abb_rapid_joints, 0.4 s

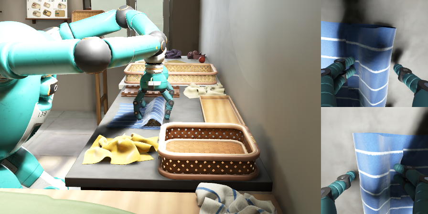R joints 119 53 -77 95 97 -89 -112, 535 -88 25, -2 0 -100, -100 0 2, 75, tips 0 -47 145, 12 45 147, -12 45 147. L joints 136 49 -100 92 -70 74 65, 535 59 25, -1 -1 -100, 100 -1 -1, 75, tips 0 47 145, 12 -45 147, -12 -45 147. Torso joints 328. Base. Camera 609 -1269 391, -4 96 -27, 100 4 0
T_ROB_R: MoveAbsJ [119.1,53.3,-77.0,94.6,96.8,-89.3,-112.2], vmax, fine, tool0;
T_ROB_R: g_MoveTo 75.3;
T_ROB_R: Set_thumb [0.0,-46.9,145.5];
T_ROB_R: Set_index [11.5,45.4,146.6];
T_ROB_R: Set_middle [-11.5,45.4,146.6];
T_ROB_L: MoveAbsJ [135.7,49.5,-100.3,92.1,-70.0,74.2,65.3], vmax, fine, tool0;
T_ROB_L: g_MoveTo 74.8;
T_ROB_L: Set_thumb [0.0,46.5,145.4];
T_ROB_L: Set_index [11.5,-45.5,146.9];
T_ROB_L: Set_middle [-11.5,-45.3,146.6];
Set_torso [327.9];
Set_base [0.0,0.0,0.0];

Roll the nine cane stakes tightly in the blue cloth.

T_ROB_R: MoveAbsJ [118.8,53.3,-77.1,94.6,96.5,-89.1,-112.1], vmax, fine, tool0;
T_ROB_R: g_MoveTo 75.8;
T_ROB_R: Set_thumb [0.0,-47.2,145.5];
T_ROB_R: Set_index [11.5,45.8,146.6];
T_ROB_R: Set_middle [-11.5,45.3,146.5];
T_ROB_L: MoveAbsJ [135.4,49.4,-100.4,92.2,-70.2,74.0,65.4], vmax, fine, tool0;
T_ROB_L: g_MoveTo 75.3;
T_ROB_L: Set_thumb [0.0,46.8,145.4];
T_ROB_L: Set_index [11.5,-45.2,146.9];
T_ROB_L: Set_middle [-11.5,-45.2,146.6];
Set_base [0.0,0.1,0.0];
